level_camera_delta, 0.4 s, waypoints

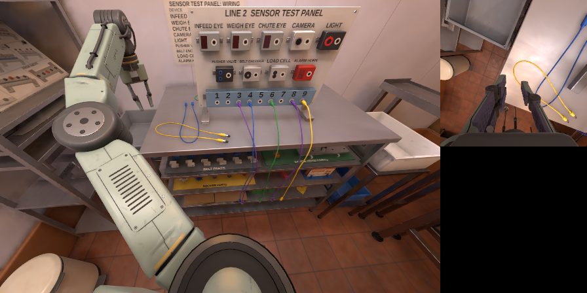R -305 297 546, 1 100 0, 87 -1 50, 29. Base. Head 10 45. Camera 1315, 0 71 71, 100 0 0

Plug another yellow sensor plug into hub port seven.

R555508485500549497500 B500500500 E500500
